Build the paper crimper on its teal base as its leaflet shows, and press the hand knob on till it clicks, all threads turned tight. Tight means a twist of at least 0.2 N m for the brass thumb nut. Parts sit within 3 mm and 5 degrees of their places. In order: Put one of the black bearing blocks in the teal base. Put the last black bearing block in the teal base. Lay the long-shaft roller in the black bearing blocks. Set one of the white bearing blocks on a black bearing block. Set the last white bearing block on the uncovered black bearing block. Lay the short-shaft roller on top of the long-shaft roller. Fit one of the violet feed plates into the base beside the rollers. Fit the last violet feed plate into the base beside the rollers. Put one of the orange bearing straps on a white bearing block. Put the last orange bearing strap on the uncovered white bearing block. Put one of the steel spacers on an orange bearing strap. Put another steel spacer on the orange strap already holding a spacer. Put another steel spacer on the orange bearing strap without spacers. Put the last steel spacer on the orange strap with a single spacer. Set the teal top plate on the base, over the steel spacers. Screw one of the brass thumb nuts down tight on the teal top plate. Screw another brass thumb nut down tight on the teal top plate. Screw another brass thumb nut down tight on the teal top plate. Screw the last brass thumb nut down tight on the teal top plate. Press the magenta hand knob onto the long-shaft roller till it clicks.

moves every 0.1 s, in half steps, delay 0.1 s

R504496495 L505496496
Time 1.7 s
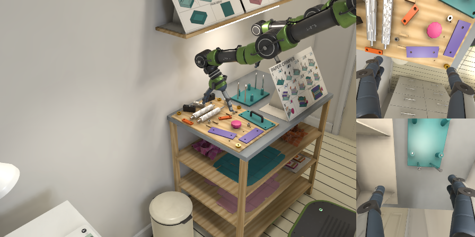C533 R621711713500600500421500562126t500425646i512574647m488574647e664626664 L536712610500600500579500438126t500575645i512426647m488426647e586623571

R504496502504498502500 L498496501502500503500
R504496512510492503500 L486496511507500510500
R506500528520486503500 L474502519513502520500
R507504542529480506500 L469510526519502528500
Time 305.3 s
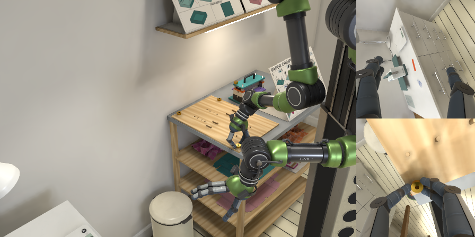C533 R557747574500600500592500538017t500483645i512518647m488518646e603649512 L514704437424564499564576501126t500575645i512426647m488426647e632651439

R502462510
R504446532500498500500
R506438561501496498500
R511438591501494498500
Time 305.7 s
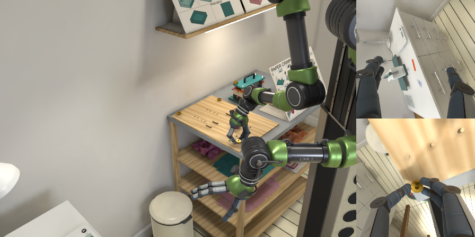C533 R557742576500600500592500539017t500483645i512518647m488517646e602648511 L514704437424564499564576501126t500575645i512426647m488426647e632651439

R512444611501494498500
R516452625503492497500
R517458631501492496500
R520466633501492496500
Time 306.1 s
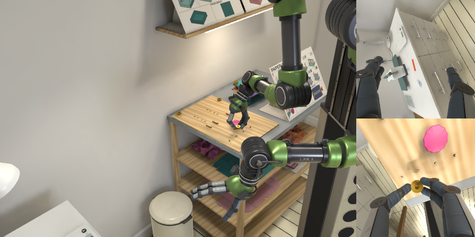C533 R559732592500600501591499542017t500483645i512518647m488517646e594652519 L514704437424564499564576501126t500575645i512426647m488426647e632651439

R520470633501492496500
R520474633501492496500
R523478633502490494500
R524480634502490494500
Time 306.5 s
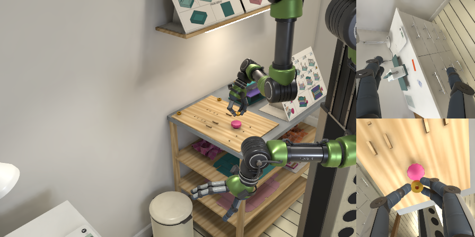C533 R562727615502600502589497546017t500483645i512518647m488517646e589657538 L514704437424564499564576501126t500575645i512426647m488426647e632651439

R525482633502490494500
R528482633500490494500
R529480631501490496500
R532474631500490497500
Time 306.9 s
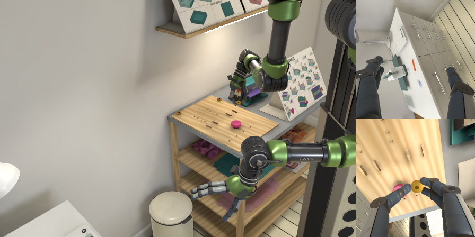C533 R566724640506600502585494552017t500483645i512518647m488517646e586657560 L514704437424564499564576501126t500575645i512426647m488426647e632651439

R535470628501490498500
R538462625500488500500
R540456622499488502500
R542454613500488503500
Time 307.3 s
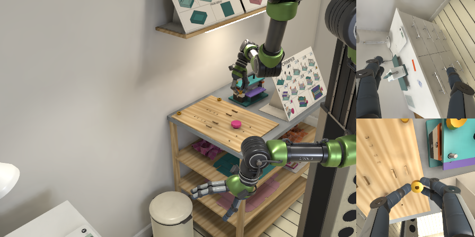C533 R571720659506600503582493556017t500483645i512518647m488517646e586651582 L514704437424564499564576501126t500575645i512426647m488426647e632651439

R540458601499490504500
R533476576
R524492552500496503500t500507498i500492497
R513500527
